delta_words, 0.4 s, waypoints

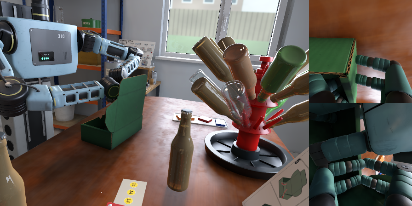R -53 324 875, 46 67 58, 31 -74 60, 0, tips 19 0 104, 19 10 109, -19 6 108, -19 -5 108. L -108 373 908, 22 97 -13, 43 2 90, 5, tips 19 -2 109, 19 -23 110, -19 -24 112, -19 -3 103. Base. Camera 1136, 2 29 96, 100 -7 0

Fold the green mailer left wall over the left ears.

R down 11 away 1 tipaway 0t500498504i500492497m500496498r500503498 L down 2 tipaway 1 close 5t500500499i500504497m500502498r500499502 B500500500
